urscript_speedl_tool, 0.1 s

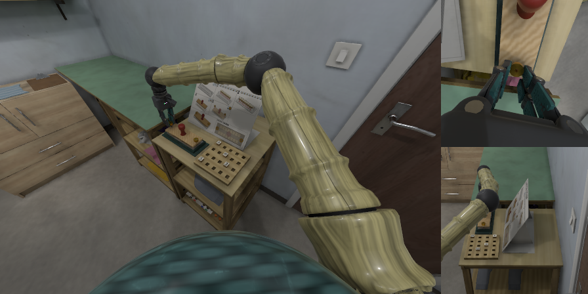R -288 480 677, 0 100 0, -71 0 -70, 24. Head -5 46. Camera 565, 0 71 70, 100 0 0

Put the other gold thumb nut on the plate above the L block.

speedl(in_tool([-0.002, -0.002, 0.012, 0.00, 0.00, 0.00]), a=5)
rq_move(223)
set_head([0.00, 0.00])
